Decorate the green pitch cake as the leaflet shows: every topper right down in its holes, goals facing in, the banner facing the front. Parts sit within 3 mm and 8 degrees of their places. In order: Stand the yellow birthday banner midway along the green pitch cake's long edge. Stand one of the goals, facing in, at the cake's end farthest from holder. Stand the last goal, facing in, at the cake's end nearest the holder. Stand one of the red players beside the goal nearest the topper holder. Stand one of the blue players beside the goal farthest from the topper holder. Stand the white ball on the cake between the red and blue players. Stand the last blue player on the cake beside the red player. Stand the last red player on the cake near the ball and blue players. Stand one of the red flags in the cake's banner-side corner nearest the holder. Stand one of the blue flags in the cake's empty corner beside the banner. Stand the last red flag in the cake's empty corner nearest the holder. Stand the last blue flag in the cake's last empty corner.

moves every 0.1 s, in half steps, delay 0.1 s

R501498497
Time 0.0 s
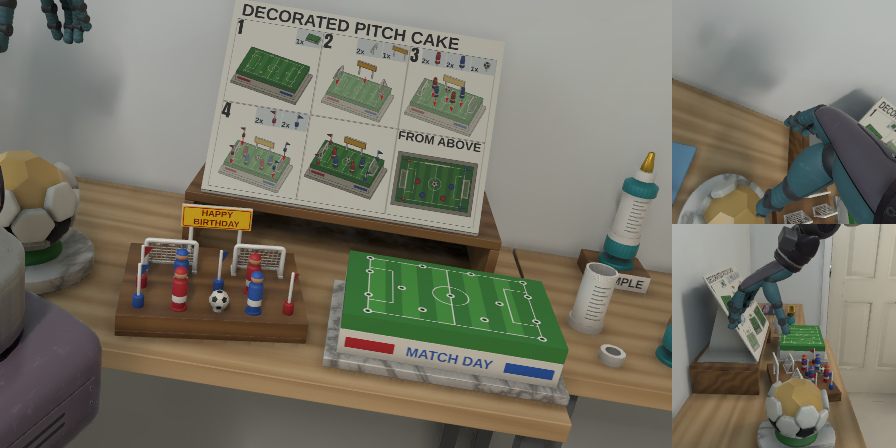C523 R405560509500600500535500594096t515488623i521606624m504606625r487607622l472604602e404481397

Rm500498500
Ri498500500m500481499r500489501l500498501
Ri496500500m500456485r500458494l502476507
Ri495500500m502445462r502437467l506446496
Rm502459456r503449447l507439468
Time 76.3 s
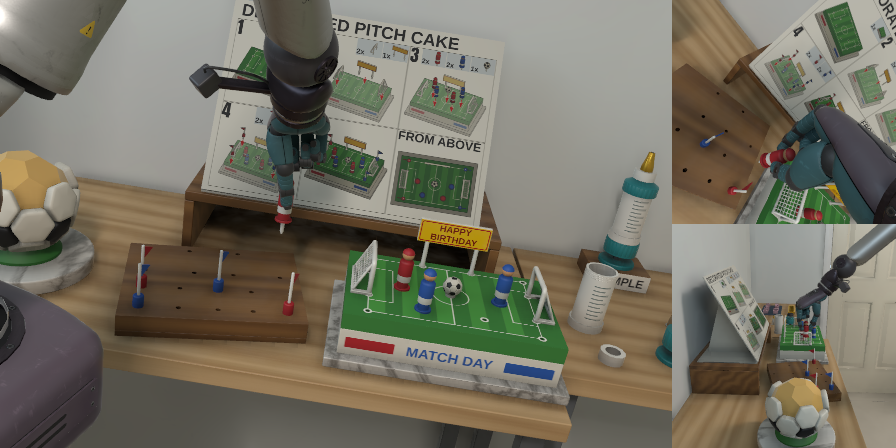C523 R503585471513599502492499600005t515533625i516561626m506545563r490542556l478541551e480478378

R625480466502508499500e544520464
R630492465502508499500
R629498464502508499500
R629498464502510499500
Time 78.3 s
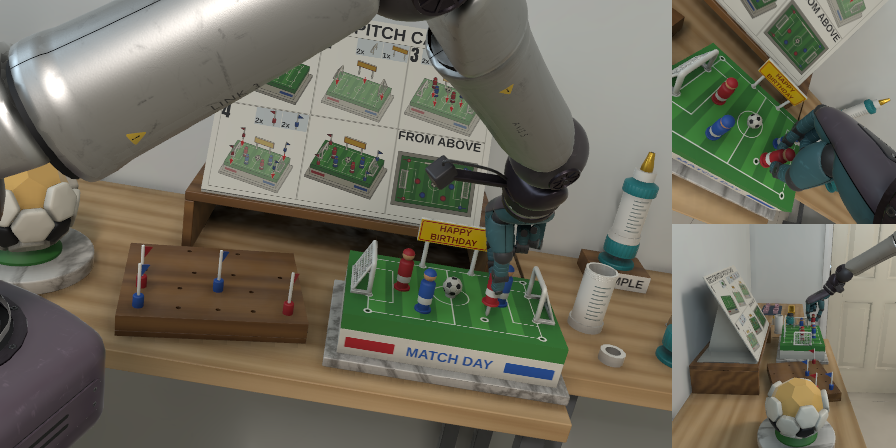C523 R564601456514599502507497600006t516533625i516561626m506545563r490543556l478542550e510504369

R496496500
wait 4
R496500498502500499500
R495504498502500496500
R495508498
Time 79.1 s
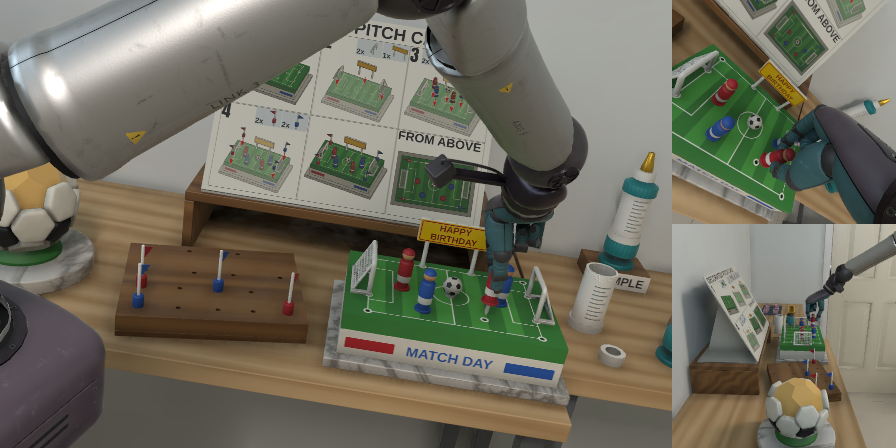C523 R564601456514599503507496600006t516533625i516561626m506545563r490543556l478542550e510504369

R495512498
R497512499501500497500
R497512499
R499512498
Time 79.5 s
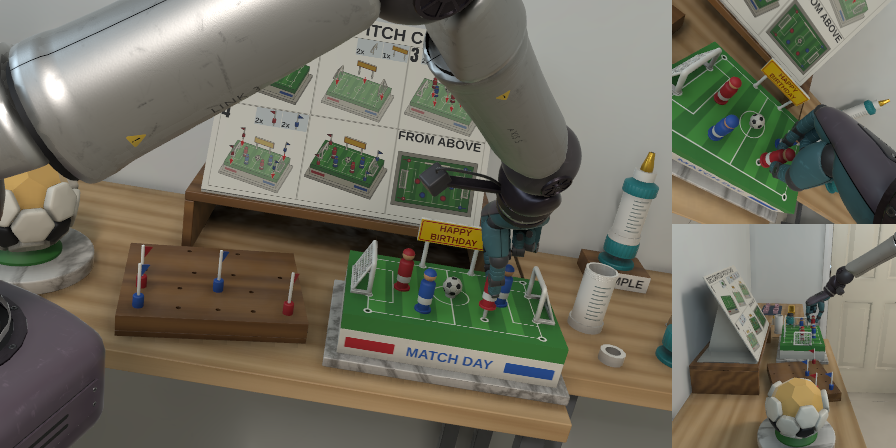C523 R564603456516599503507496600006t516533625i516561626m506545563r490543556l478542550e511505369

R499512498
R499512498
R497512499
R497512499
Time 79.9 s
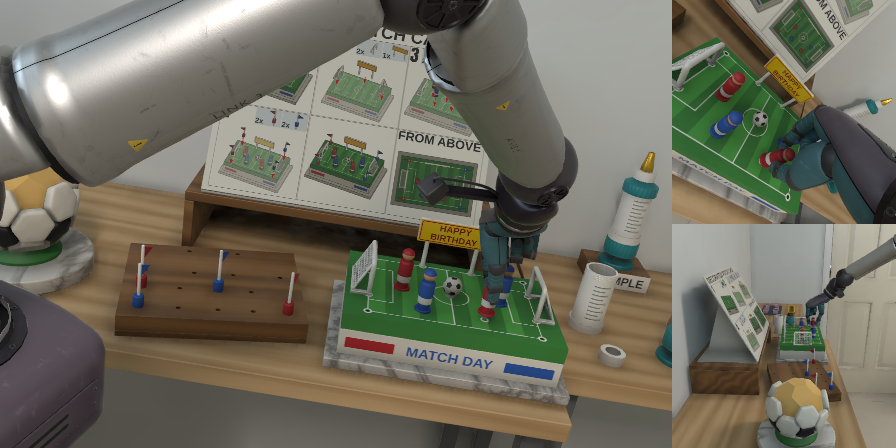C523 R564605456516599503507496600006t516533625i516561626m506545563r490543556l478542550e512506369

R497514499
R497510499
hold
hold
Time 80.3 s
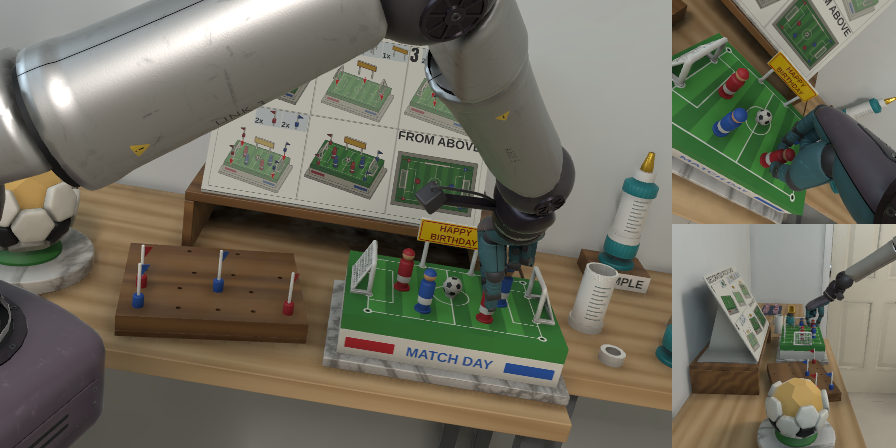C523 R564607456516599503507496600006t516533625i516561626m506545563r490543556l478542550e512507369

Rt501508498i501491498
R497498499t500503499i500497499
R497496499t500499500i500501500
R497490499t500497500i500503500
R499468498t500495500i500505500
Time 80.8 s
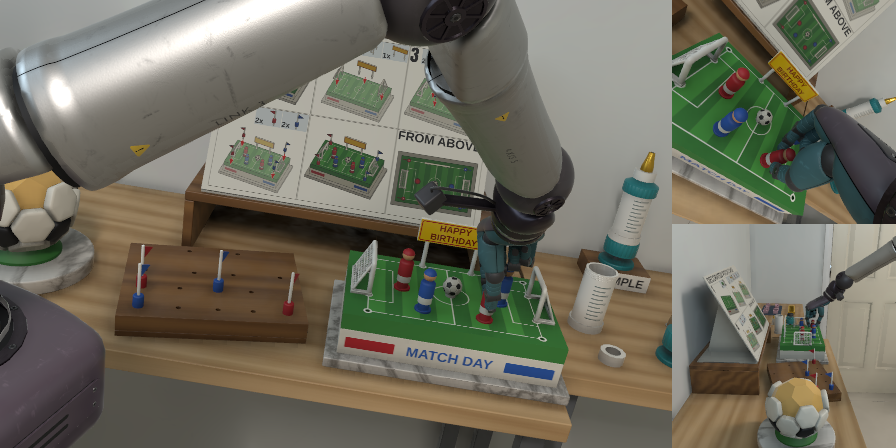C523 R564607456516599503507496600008t515531625i516563626m506545563r490543556l478542550e512507369

R499446498t500491499i500508499m500499505r500498503l500498503
R499430498t500494499i499506499m500499504r500497504l500499503
R496428498t500497500m500498507r500498506l501498506
R497448499i499500500m500499507l501499503
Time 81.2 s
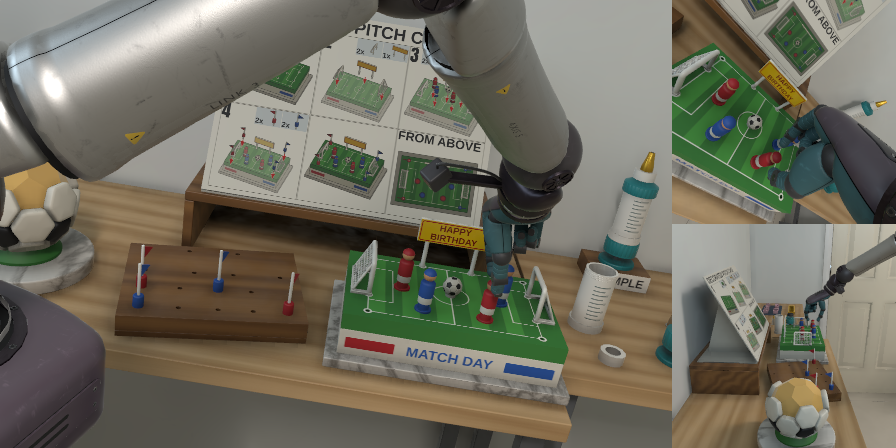C523 R564596456516599503507496600018t515524624i515570625m506543569r490540561l478540555e509502368

R497470499m500500506r500500502
Rm500500502r500500502l500500502
Rm500500502r500500502
Rr500500502
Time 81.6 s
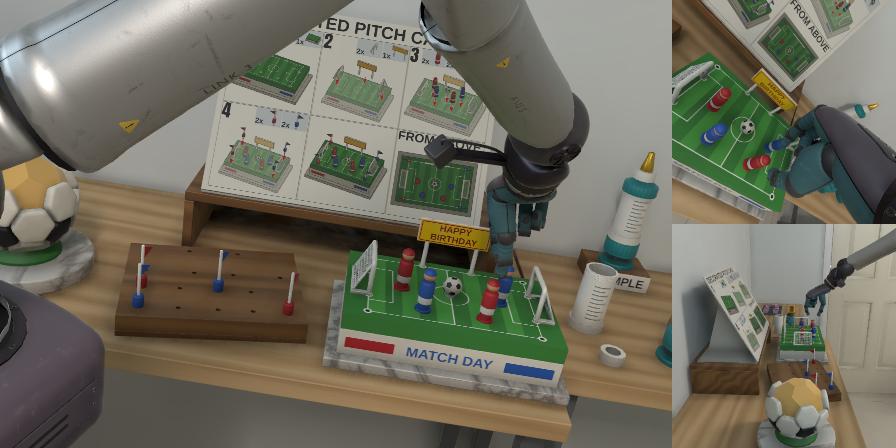C523 R564594456516599503507496600018t515524625i515570625m506543574r490540565l478539558e508500368

Rr500500502l500500502
Rt500499500i500502500m500501501
Rt499492501i501511502m499501511
Rt499479502i503522502m498515535
Rt500470499i506529499m498542547
Rt501473497i504522497m500554538r500500501
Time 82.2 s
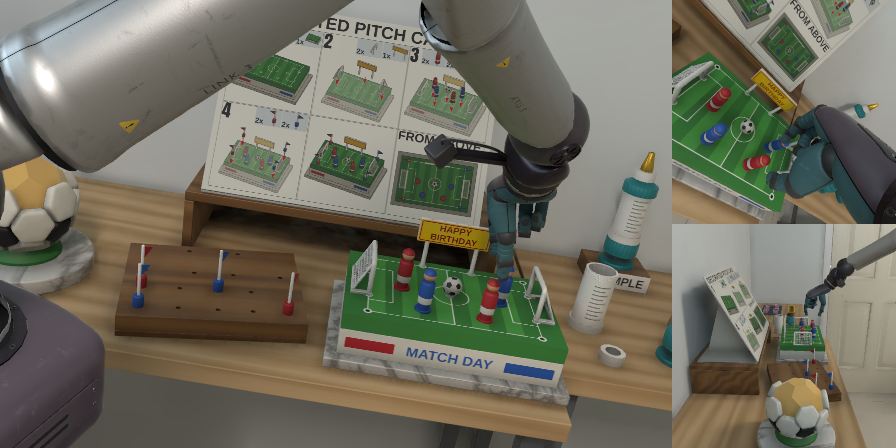C523 R564594456516599503507496600043t514510627i517587628m505549599r490540565l478539559e508500368

Rt501483497i506514497m502547516
Rt500492498m502526502
Rm501512499
hold
